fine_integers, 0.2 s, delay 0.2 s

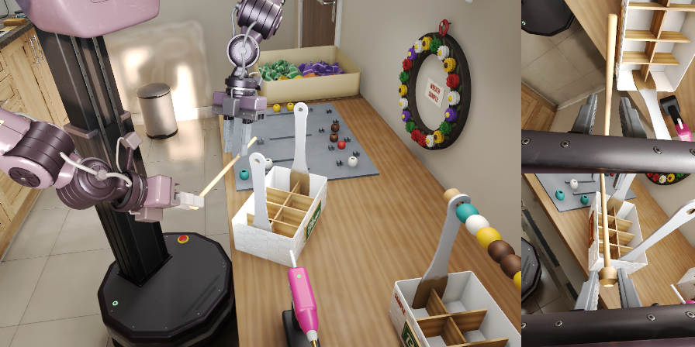R 446 -208 199, 24 74 -63, 89 10 45, 23. L 428 -32 220, 4 -35 -94, 100 6 3, 30. Base. Camera 874 -604 656, -46 68 -57, 85 53 -5
44560,-20761,19875,-15357,-21094,-11894,2348,42801,-3158,21971,19542,20670,-3278,2961,0,0,0

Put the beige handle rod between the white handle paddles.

45910,-24192,21081,-15362,-21097,-11893,1330,41962,538,24333,23132,13999,-1748,4161,1,-2,2
